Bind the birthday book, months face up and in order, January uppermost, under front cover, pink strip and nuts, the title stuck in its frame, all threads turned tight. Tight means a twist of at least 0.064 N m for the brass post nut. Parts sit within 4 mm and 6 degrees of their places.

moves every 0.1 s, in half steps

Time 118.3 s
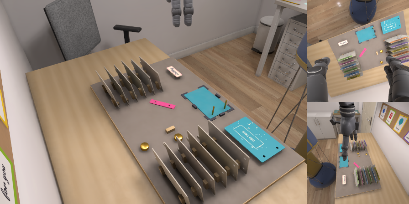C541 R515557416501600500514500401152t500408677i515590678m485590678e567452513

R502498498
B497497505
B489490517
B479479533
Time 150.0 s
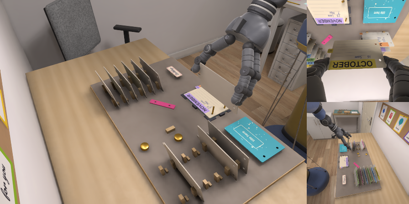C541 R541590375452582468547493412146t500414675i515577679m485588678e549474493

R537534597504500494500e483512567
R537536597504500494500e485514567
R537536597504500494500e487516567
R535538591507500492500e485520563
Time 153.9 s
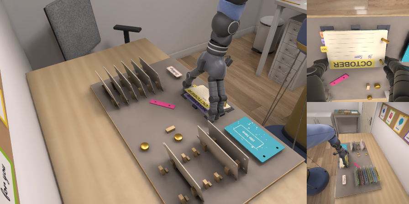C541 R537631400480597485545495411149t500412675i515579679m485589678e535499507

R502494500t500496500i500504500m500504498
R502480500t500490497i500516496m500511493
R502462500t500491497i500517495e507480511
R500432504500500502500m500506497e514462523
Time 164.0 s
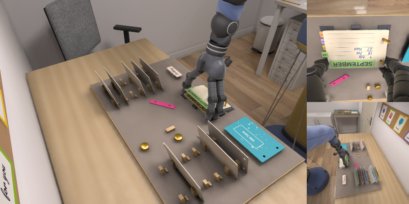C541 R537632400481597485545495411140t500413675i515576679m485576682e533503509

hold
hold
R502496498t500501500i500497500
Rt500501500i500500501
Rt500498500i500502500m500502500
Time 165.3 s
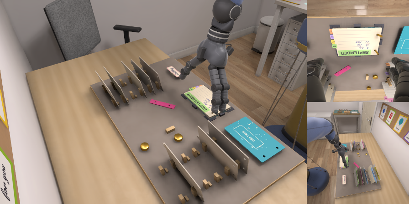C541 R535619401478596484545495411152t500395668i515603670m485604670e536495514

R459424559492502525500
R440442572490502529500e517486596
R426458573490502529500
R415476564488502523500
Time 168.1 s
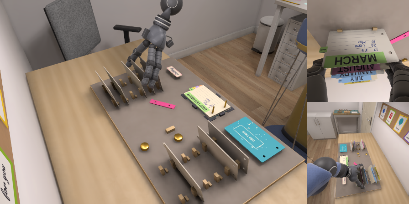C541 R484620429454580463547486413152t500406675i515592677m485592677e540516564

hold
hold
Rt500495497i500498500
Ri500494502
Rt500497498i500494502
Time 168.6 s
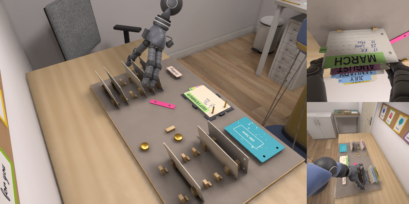C541 R484620429454580463547486413152t500401672i515590678m485593676e540516563

Rt500501500i500494502
Rt500503501i500494501
Rt500503501
Rt500503501i500495501
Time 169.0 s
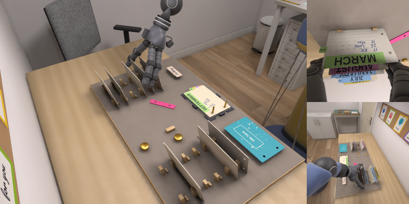C541 R484620429454580463547486413152t500404673i515583679m485593676e540516563

Rt500503501i500493501
Ri500493501
Rt500503501
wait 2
R500490498i500495502
R498482498
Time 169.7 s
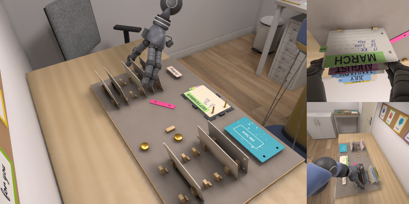C541 R483620429454580463547486413152t500404673i515582679m485593676e540516563

R494458494e504482498
R491434491
R491412489
R495402492e512464499
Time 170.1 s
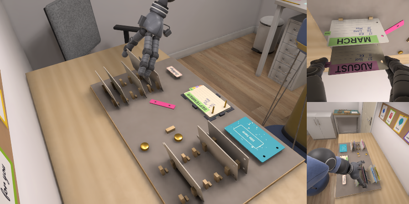C541 R481606428454580462547486413152t500404673i515582679m485593676e541510563

R503392492e516454501
R519392493e518454501
R553418484e512464497
R588454475e507470486
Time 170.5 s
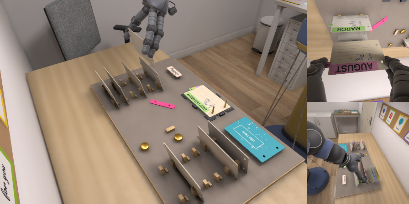C541 R488588425454580462547486413152t500404673i515582679m485593676e545501563

R609486468502500500500e502472474
R613504465e499472464
R613516465504500498500e492478453
R611524466504502496500e490476443
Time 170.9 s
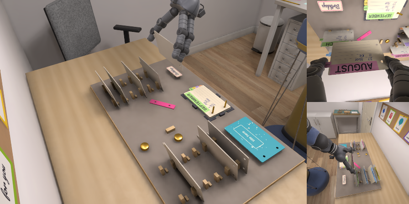C541 R511589419454581464546488412152t500404673i515582679m485593676e545494556

R609530468506502496500
R609532468506502496500
R611532466506502496500
R609532466506502494500e493474409
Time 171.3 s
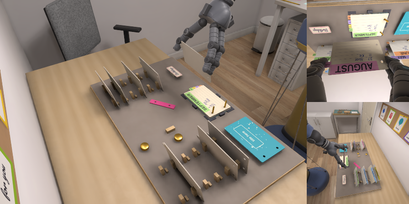C541 R530596414454583468544490411152t500404673i515582679m485593676e543488539

R609532466e499472402
R601538470506502494500e497480402
R570558477507500490500e488512423
R527574482509500487500e475540454
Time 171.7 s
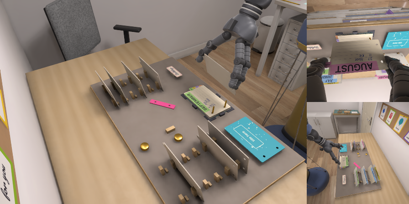C541 R549605408457586472543492410152t500404673i515582679m485593676e542483518

R478566476509500483500e471554484
R444548466512500479500e474552494
R438544465512500477500e476550494
R454552472512500477500e477550488
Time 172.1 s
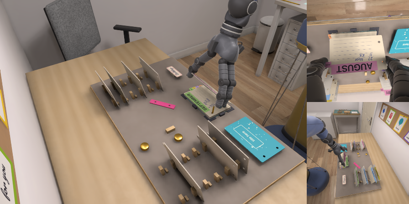C541 R540619401472594480541493409152t500404673i515582679m485593676e537493513

R473550488509500481500e481544491
R486538499507500486500
R496518504
R500504502500500498500
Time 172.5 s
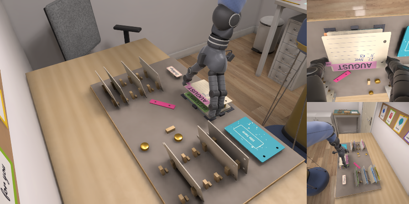C541 R537627401480597485541494409152t500404673i515582679m485593676e535499511

R502498500
hold
hold
hold
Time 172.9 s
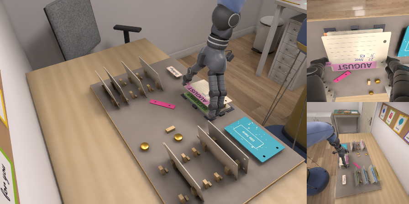C541 R537627401481597484541493409152t500404673i515582679m485593676e535499511

R506500504
R508502507
R508502507
R504502502
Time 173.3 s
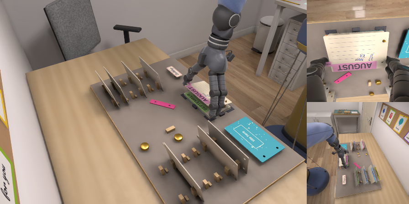C541 R538627402481597484541493409152t500404673i515582679m485593676e534500512

R502504500
R502510498
R502516498
R502520498
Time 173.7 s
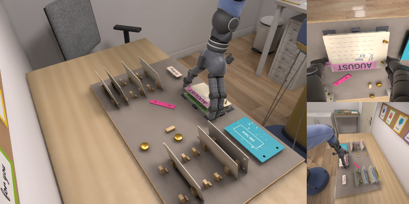C541 R538630402481597484541493409152t500404673i515582679m485593676e534502511

R502514500
hold
R504498500
hold
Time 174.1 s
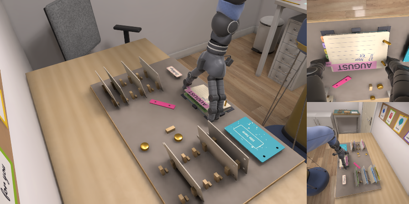C541 R538632402481597484541493409152t500404673i515582679m485593676e533503511

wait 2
R502496500t500501501i500497501
R502494500t500499500i500500501
Rt500499500i500502500m500502499
Rt500498500i500503500m500503498
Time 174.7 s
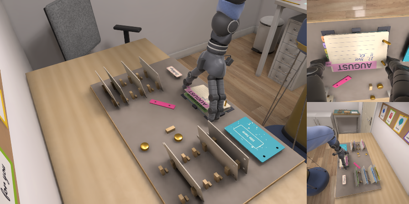C541 R538632402481597484541493409152t500403673i515584679m485594676e533503511

Rt500497499i500503500m500505497
R502494498t500494497i500511496m500508495
R504482498t500490493i500518491m500514490
R504466500t500493495m500510493e507480509
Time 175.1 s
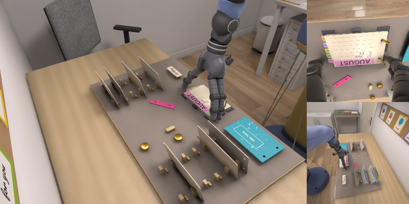C541 R538630402481597484541493409152t500396670i515594676m485602671e534502511

R500436502500500502500t500497497i500510494m500504497e515462515
R495412508500498506500m500498502e520452528
R478408526497498516500t500501501e520456550
R458420547496498524500e521464568
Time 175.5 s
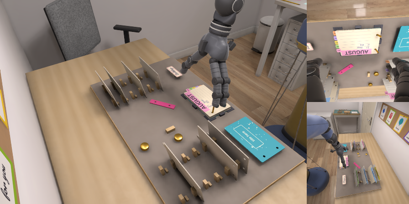C541 R535615404476595483542495409152t500393667i515604670m485606669e538493517

R439436558494498530500e518478580
R428450555494498532500e512492581
R412466543492498525500e506510575
R402480529494498520500
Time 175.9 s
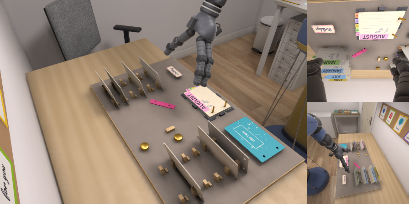C541 R520604415458588477545498410152t500394668i515604670m485605669e541490534

R395494512495498512500
R394500502493498508500
R392506500494498506500e489542533
R392504502494498506500e492536525
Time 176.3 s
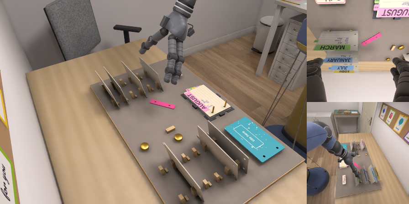C541 R497605417454584473546497411152t500394668i515604670m485605669e539497542

R392504500494498506500e491536519
R392504498494498506500e489538515
R394504498494498506500e489534509
R402504499494498506500e490532505
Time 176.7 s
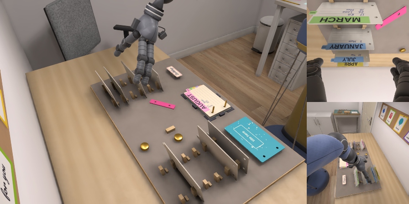C541 R474606417452582469548495412152t500394668i515604670m485605669e538503544

R424500498494498506500
R452498498
R478498496
hold
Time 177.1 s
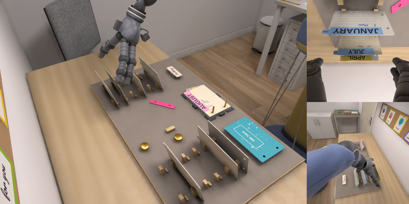C541 R462607417451580467548494413152t500394668i515604670m485605669e537506545

hold
hold
R502498500
hold
